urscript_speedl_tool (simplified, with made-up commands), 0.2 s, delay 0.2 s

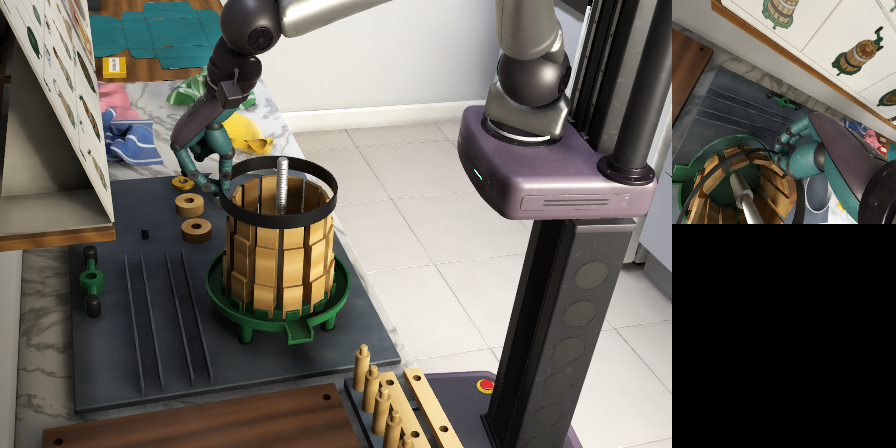R -124 563 956, 31 95 8, -95 31 4, 0, tips 15 39 124, 25 50 124, 8 52 125, -9 41 58, -20 38 54. Base. Camera 791, 4 54 84, 100 -7 0

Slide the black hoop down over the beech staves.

speedl(in_tool([0.014, 0.001, 0.048, -0.04, -0.02, -0.18]), a=5)
rq_move(253)
set_thumb([0.000, 0.000, 0.000])
set_index([0.000, 0.000, 0.000])
set_middle([0.000, 0.000, 0.000])
set_ring([0.000, 0.000, 0.000])
set_little([0.000, 0.000, 0.000])
set_base([0.000, 0.000, 0.00])
